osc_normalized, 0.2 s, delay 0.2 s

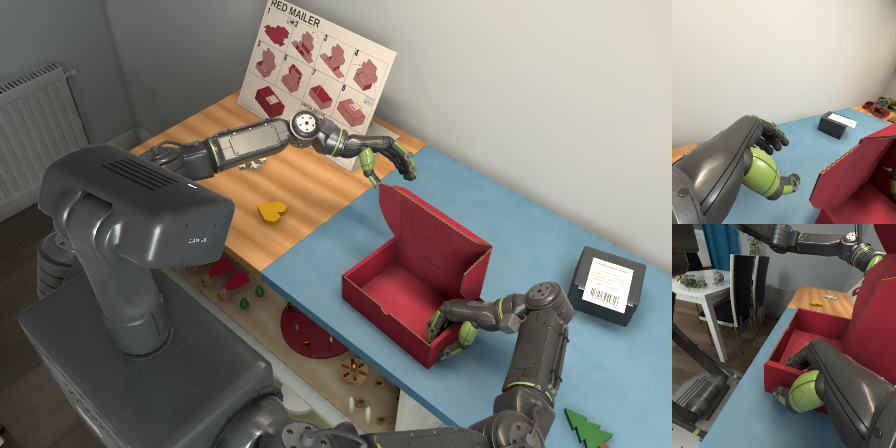R 464 -145 892, -52 14 -84, 5 99 13, 3, tips 15 34 124, 20 53 125, 4 53 124, -13 51 122, -28 51 109. L 664 116 1013, -3 -76 -65, -94 25 -25, 45, tips 15 -17 124, 21 -77 126, 4 -77 125, -12 -77 122, -28 -80 109. Base. Camera -141 -454 1893, 51 47 -72, 68 -74 0

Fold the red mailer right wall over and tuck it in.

[0.001, -0.002, -0.001, 0.000, 0.000, 0.000, 1.00, 0.000, 0.000, 0.000, 0.000, 0.000, 0.000, 0.000, 0.000, 0.000, 0.000, 0.000, 0.000, 0.000, 0.000, 0.000, -0.122, -0.036, -0.003, -0.001, 0.000, -0.014, 0.06, 0.000, 0.000, 0.000, 0.000, 0.000, 0.000, 0.000, 0.000, 0.000, 0.000, 0.000, 0.000, 0.000, 0.000, 0.000, 0.000, 0.000, 0.000]
